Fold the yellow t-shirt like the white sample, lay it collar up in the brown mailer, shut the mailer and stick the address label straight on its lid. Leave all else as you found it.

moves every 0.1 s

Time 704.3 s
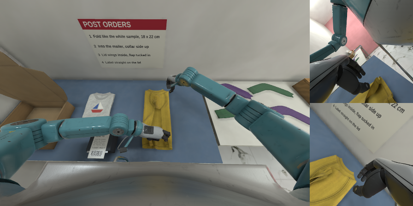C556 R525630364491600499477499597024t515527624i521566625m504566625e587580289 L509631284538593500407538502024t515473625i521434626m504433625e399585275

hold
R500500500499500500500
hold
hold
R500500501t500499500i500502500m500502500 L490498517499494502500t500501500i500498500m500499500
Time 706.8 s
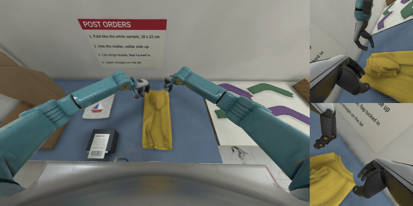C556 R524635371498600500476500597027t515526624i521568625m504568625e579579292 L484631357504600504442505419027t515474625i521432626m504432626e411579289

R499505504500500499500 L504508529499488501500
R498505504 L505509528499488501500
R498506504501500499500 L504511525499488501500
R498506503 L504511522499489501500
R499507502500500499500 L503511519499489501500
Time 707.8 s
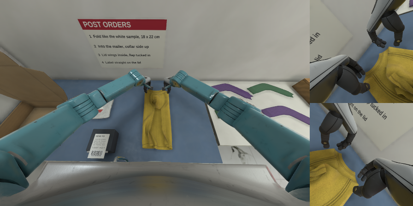C556 R523643374500600500476500597027t515526624i521568625m504568625e573580293 L487643374500600499473500404027t515474625i521432626m504432626e435580296

R500513500 L500515501
R500508500 L500510501
L500504500
R500500500
hold
hold
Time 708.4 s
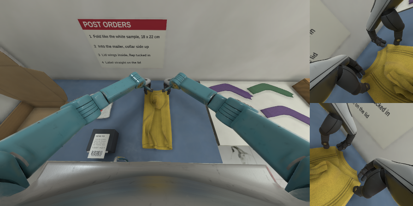C556 R523646374500600500476500597027t515526624i521568625m504568625e571581293 L487646375500600500473500404027t515474625i521432626m504432626e437581295

R500502500 L500502500
R500507499 L500506499
R499510498 L500510498
R499511498 L500511498
R499509499 L500509499
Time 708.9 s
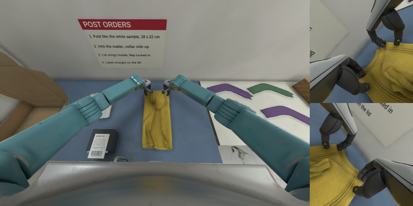C556 R523650373500600500476500597027t515526624i521568625m504568625e570582292 L487650374500600500473500404027t515474625i521432626m504432626e438582295

R500507499 L500507499
R500504500 L500505499
R500504500 L500504500
Rt500499500 L500505500t500501500
R501503500
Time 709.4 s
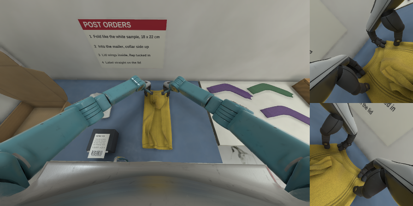C556 R522652373500600500476500597027t515526624i521568625m504568625e568583292 L487652374500600500472500404027t515474624i521432626m504432625e440582295

Lt501501500
R501504500
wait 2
Li501500499
Rt501499501
Lt502501500
Lm501499499
Lm501499500
Rt500502500i500498500m500498500 Lt501499501i499501501m500502500
Rt500505500i500495500m500496500 L500503499t501497501i499503501m500504501
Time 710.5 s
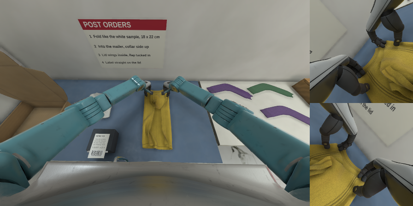C556 R522652373500600500476500597026t515527625i521567625m504567625e568583292 L487652374500600500472500404026t514474624i521432625m504433625e440582295

R501504499t500506500m500496500 L500504498t501496500
R501504499i500495500m500496500 Lt501495500i500506500m500505500
R501504499t501506499i500495500m500496500 L499505498t501495500i500506500m500506500
R501504499t501506499i500495500m500496500 Li500507500m500506500
R501505499t501506500i500495500m500495500 L499504499t501495500i500507500m500506500
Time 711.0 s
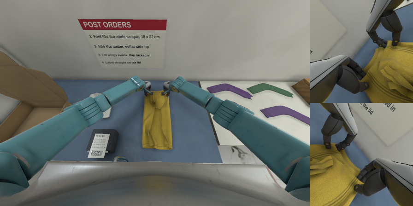C556 R522652373500600500476500597013t515532624i521560626m504561625e569583292 L487651374500600500472500404015t514470625i521440626m504441626e439582295

R501504499i500495500m500495500 L499504498t501494500i500507500m500506500
R501504498t501500500i500494500m500495500 Lt501494499i500508499m500506499
R501505499i500494500m500495500 L500505499t501493499i500508499m500506499
Ri500494500m500494500 Lt501498500i500507499m500506500
Rt500499500i500494499m500494499 Li500506499m500506500
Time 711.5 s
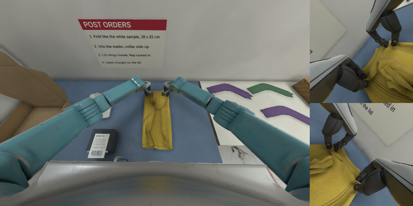C556 R523652373500600500476500597007t515532624i521552626m504555626e569583292 L487651373500600500472500404003t514467625i521449626m504448626e438583294

R500505499i500493498m500493499 L499504500m500506499
Rm500493499 Lt502490498i499506498m500503498
Ri500497499m500493499 Lt503476492i498514494m500507496
Rt501509498i499496499m501496498 Lt505464483i497522488m501510493
R501506499t502523492i498488494m501492495 L499505500t506461481i497525487m501512493
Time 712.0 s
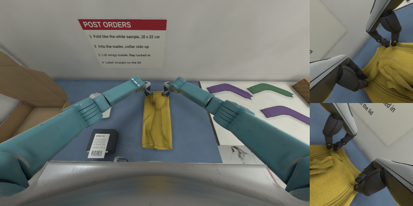C556 R522652372500600500475500597002t515532625i521548625m504551626e569583292 L487652373500600500472500404000t514465625i521451625m506450625e438583294

Rt504535485i497479489m501489492
Rt505538482i497478487m501487492
Ri498478488 Li496525486m501513493
Rm503489494 Lt506461481
hold
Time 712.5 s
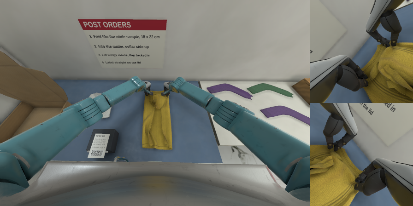C556 R522652372500600500475500597000t514534624i521547625m502549625e569583292 L487652373500600500472500404000t514464625i522451625m502452625e438583294

Rt505538482i496477487m502487494
hold
Rm503487493
hold
hold
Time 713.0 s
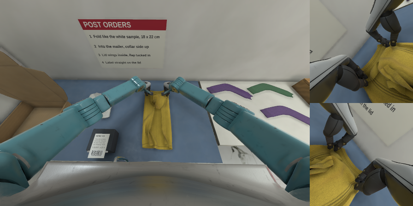C556 R522652372500600500475500597000t515534624i522547625m503549626e569583292 L487652373500600500472500404000t514464625i522451625m502452625e438583294

hold
Rt505539482
hold
Rm502486492
Rt505539481
R502504500 L499503500
R502499499501500500500 L499498500501499500500
R502492498502500500500 L499491499502499500500
R501486498502500500500 L499485498503500500500
